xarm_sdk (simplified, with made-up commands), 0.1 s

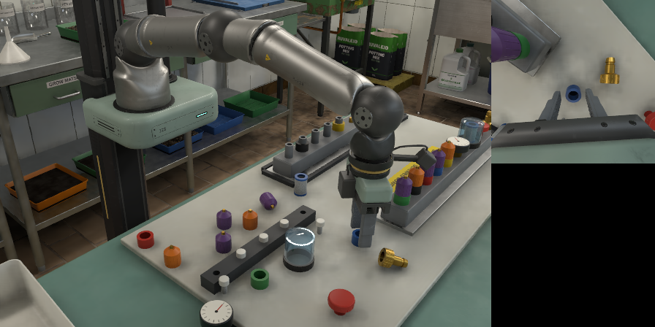R 765 -87 37, 0 0 -100, 71 -71 0, 45. Camera 1079 -722 542, -59 65 -48, 74 68 0
arm.set_servo_cartesian([765.3, -86.6, 36.6, -179.9, -0.2, 45.1])
arm.set_gripper_position(344)

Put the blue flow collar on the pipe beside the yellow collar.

arm.set_servo_cartesian([765.3, -86.5, 28.6, -179.9, -0.3, 45.1])
